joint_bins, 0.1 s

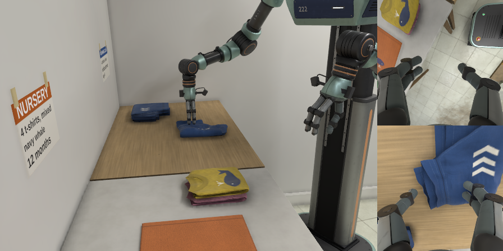R joints -8 38 86 40 -79 -63, 376 -463 52, 1 2 -100, 50 87 3, 91, tips 0 -55 146, 12 53 147, -12 53 147. L joints -10 6 128 13 -101 5, 397 219 194, 26 -14 -96, -97 1 -26, 71, tips 0 45 146, 12 -43 146, -12 -44 147. Torso joints 871. Base. Camera 1173 711 518, -52 -78 -33, -82 57 -4

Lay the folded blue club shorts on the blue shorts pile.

128 127 130 126 126 129 181 128 128 128 128 128 128 128 128 128 128 128 128 128 128 128 145 128 128 128 128 128 128 128 128 128 128 128 128 128
